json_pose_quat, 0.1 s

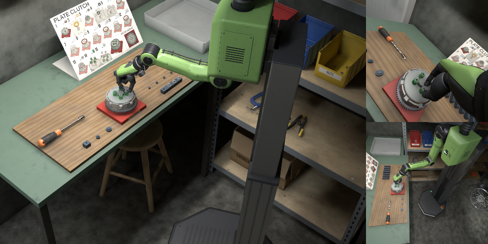R 496 -197 972, 0 0 -100, 99 -12 0, 5, tips 12 33 125, 17 60 126, 7 45 75, -10 41 67. Base. Camera -66 1321 2317, 15 -71 -69, -97 -24 4
{"arm": {"position": [0.496, -0.197, 0.972], "rotation": [0.000, -0.750, -0.662, 0.000], "gripper": 0.005, "thumb": [0.012, 0.033, 0.125], "index": [0.017, 0.060, 0.126], "middle": [0.007, 0.045, 0.075], "ring": [-0.010, 0.041, 0.067]}, "base": [0.000, 0.000, 0.000]}

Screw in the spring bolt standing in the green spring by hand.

{"arm": {"position": [0.496, -0.197, 0.971], "rotation": [0.000, -0.750, -0.661, 0.001], "gripper": 0.006, "thumb": [0.016, 0.031, 0.125], "index": [0.015, 0.062, 0.126], "ring": [-0.010, 0.041, 0.066]}}
